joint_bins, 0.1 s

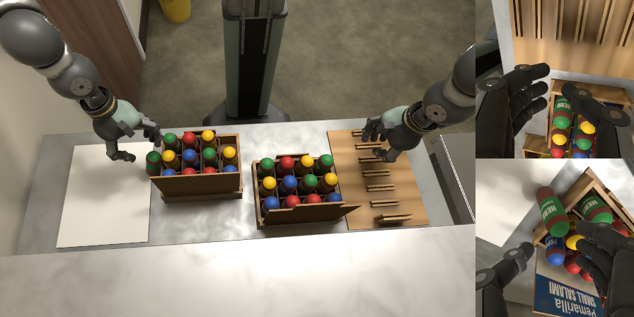R joints 80 71 -99 110 -62 -5 -8, 465 -344 170, 11 18 -98, -70 71 6, 48, tips 0 -33 145, 23 32 147, 0 32 147, -23 32 147. L joints 95 36 -118 94 -69 10 -34, 500 229 172, -16 0 -99, 99 -2 -16, 15, tips 0 17 145, 23 -15 146, 0 -15 146, -23 -15 146. Torso joints 922. Base. Camera 767 -141 769, -39 4 -92, 8 100 1

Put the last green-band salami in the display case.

130 126 128 126 124 132 117 97 128 128 128 128 128 128 128 128 128 128 128 128 128 128 128 128 128 128 128 30 128 128 128 128 128 128 128 128 128 128 128 128 128 128 128 128
